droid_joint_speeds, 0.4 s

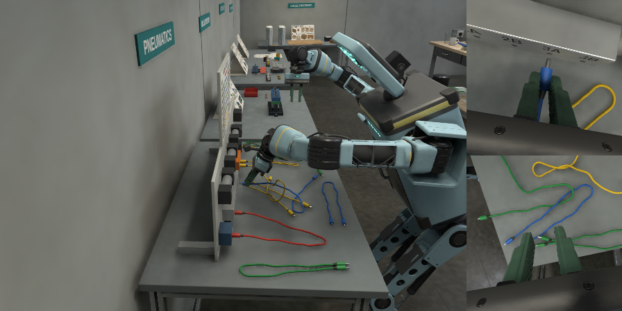R joints 149 77 -94 102 117 -107 -55, 412 -412 282, 2 25 -97, 100 -3 1, 26. L joints 122 12 -105 84 66 -68 80, 630 23 69, 51 0 -86, 0 -100 1, 13. Torso joints 408. Base. Camera 595 1331 761, 6 -91 -40, -100 -6 -2

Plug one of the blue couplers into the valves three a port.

[0.00, 0.00, 0.00, -0.01, 0.00, 0.00, 0.00, 0.77, -0.04, -0.04, 0.02, -0.17, 0.01, 0.05, -0.12, 1.00, 0.000, 0.000, 0.000, 0.000]
